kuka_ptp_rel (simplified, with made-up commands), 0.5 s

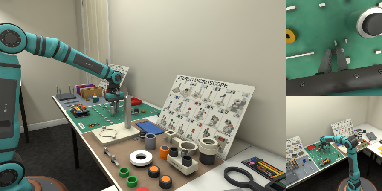R joints 36 5 112 0 63 -84, 555 -356 793, 0 0 -100, -74 67 0, 13. Base. Camera -507 -795 1182, 94 22 -24, 23 -97 0

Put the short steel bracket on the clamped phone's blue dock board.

PTP_REL {A1 -0.46, A2 -3.00, A3 3.77, A4 -0.01, A5 -0.75, A6 0.46}
